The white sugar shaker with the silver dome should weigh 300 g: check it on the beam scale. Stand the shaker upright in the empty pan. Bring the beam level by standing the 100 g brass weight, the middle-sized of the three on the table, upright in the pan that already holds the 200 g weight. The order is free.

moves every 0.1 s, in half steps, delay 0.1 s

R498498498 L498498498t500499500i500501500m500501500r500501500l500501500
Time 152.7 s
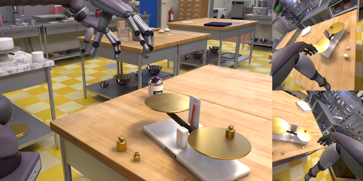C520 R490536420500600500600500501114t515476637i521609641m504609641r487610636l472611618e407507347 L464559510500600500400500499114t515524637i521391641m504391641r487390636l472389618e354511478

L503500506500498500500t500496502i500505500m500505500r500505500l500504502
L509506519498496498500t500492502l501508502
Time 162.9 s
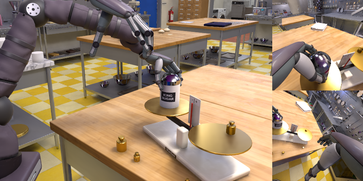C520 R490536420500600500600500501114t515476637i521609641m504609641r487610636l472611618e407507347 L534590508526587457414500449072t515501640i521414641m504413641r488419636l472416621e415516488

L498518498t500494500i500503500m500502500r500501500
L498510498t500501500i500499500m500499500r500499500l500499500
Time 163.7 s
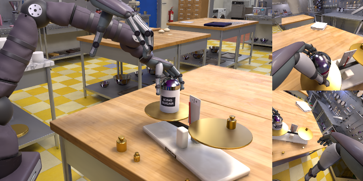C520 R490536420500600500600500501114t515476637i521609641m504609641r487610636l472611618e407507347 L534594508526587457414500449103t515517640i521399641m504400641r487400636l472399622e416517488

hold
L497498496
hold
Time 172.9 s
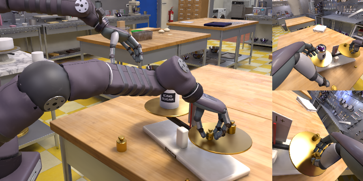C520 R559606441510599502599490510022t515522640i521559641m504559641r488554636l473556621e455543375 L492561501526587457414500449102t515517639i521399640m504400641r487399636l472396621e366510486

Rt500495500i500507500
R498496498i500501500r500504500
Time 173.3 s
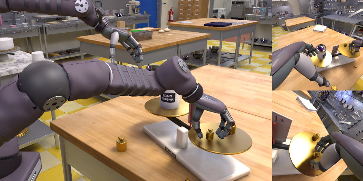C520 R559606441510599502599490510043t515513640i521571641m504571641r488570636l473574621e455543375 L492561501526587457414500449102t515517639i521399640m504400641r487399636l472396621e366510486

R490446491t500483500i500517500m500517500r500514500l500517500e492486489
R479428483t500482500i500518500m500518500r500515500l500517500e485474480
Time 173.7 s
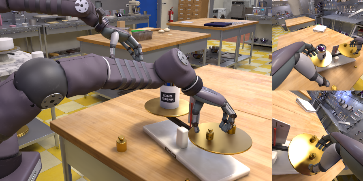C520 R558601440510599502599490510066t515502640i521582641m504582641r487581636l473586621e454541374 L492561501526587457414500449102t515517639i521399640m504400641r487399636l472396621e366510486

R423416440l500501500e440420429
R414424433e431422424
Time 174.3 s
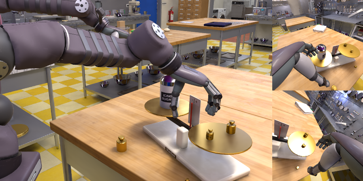C520 R540580427511599502599489510080t515494640i521590641m504590641r487590636l473593621e437521356 L492561501526587457414500449102t515517639i521399640m504400641r487399636l472396621e366510486

R427474453
R448486466
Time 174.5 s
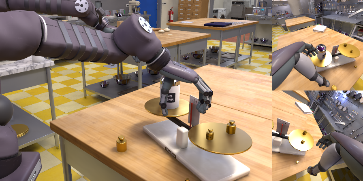C520 R530575420511599502599489510080t515494640i521590641m504590641r487590636l473593621e429517350 L492561501526587457414500449102t515517639i521399640m504400641r487399636l472396621e366510486

R471494482
R487498492
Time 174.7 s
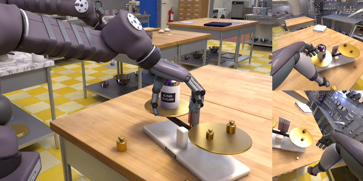C520 R526574417511599502599489509080t515494640i521590641m504590641r487590636l473593621e424514347 L492561501526587457414500449102t515517639i521399640m504400641r487399636l472396621e366510486

R493498497
hold
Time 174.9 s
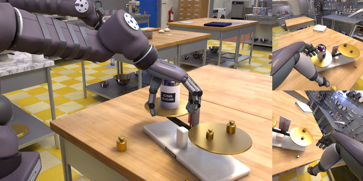C520 R524574416510599502599490509080t515494640i521590641m504590641r487590636l473593621e423514347 L492561501526587457414500449102t515517639i521399640m504400641r487399636l472396621e366510486

hold
hold
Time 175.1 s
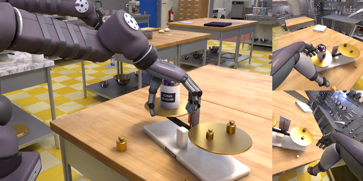C520 R523574416510599502599490509080t515494640i521590641m504590641r487590636l473593621e423514347 L492561501526587457414500449102t515517639i521399640m504400641r487399636l472396621e366510486

hold
hold
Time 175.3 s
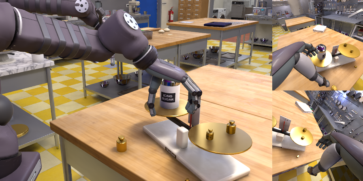C520 R523574416510599502599490510080t515494640i521590641m504590641r487590636l473593621e423514347 L492561501526587457414500449102t515517639i521399640m504400641r487399636l472396621e366510486

hold
hold
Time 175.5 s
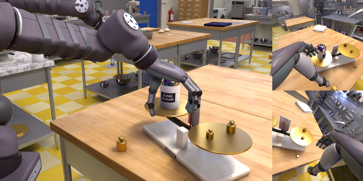C520 R523574416510599502599490510080t515494640i521590641m504590641r487590636l473593621e423514347 L492561501526587457414500449102t515517639i521399640m504400641r487399636l472396621e366510486

hold
hold
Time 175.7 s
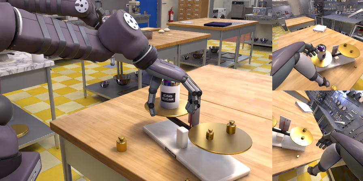C520 R523574416510599502599490510080t515494640i521590641m504590641r487590636l473593621e423514347 L492561501526587457414500449102t515517639i521399640m504400641r487399636l472396621e366510486

done
